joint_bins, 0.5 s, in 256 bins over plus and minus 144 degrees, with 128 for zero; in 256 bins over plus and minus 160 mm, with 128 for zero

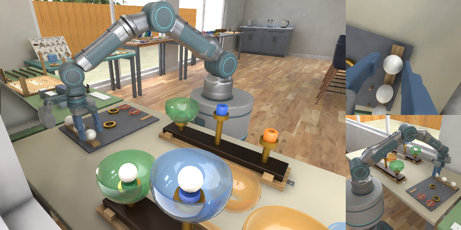R joints -3 53 70 0 56 73, 718 41 51, 1 0 -100, 93 36 0, 54. Torso joints 119. Base. Camera 737 805 484, -43 -79 -44, -88 47 1

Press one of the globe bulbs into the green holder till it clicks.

128 129 128 128 127 128 154 128 128 128 128
